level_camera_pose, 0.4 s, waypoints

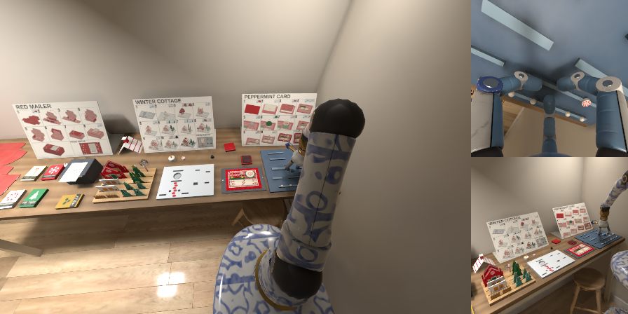R 311 681 493, 4 100 1, 100 -4 9, 24, tips 0 -20 133, 17 10 132, -17 10 133. Base. Head -5 49. Camera 726, 0 76 65, 100 0 0
R578670373504600501600496509024t500500500i500500500m500500500 B500500500 E500500

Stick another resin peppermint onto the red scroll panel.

R603670372506600501599494508024
